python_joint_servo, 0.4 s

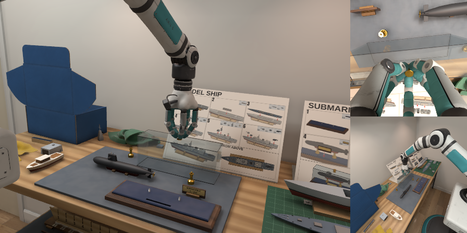R joints 10 50 75 0 54 -44, 701 -110 143, 0 0 -100, 83 56 0, 13, tips 0 -13 146, 14 -4 146, 9 12 146, -9 12 146, -13 -4 147. Torso joints 757. Camera -43 -455 421, 87 43 -26, 45 -89 5
arm.servo_j([0.171, 0.878, 1.313, 0.002, 0.950, -0.767])
arm.gripper.move(0.013)
arm.move_thumb(0.000, -0.013, 0.146)
arm.move_index(0.014, -0.004, 0.146)
arm.move_middle(0.009, 0.012, 0.146)
arm.move_ring(-0.009, 0.012, 0.146)
arm.move_little(-0.013, -0.004, 0.147)
torso.move(0.757)

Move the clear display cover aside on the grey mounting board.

arm.servo_j([0.168, 0.817, 1.330, 0.002, 0.993, -0.764])
arm.gripper.move(0.000)
arm.move_thumb(0.000, 0.004, 0.134)
arm.move_index(-0.013, 0.005, 0.127)
arm.move_middle(-0.007, -0.010, 0.127)
arm.move_ring(0.007, -0.011, 0.128)
arm.move_little(0.012, 0.004, 0.127)
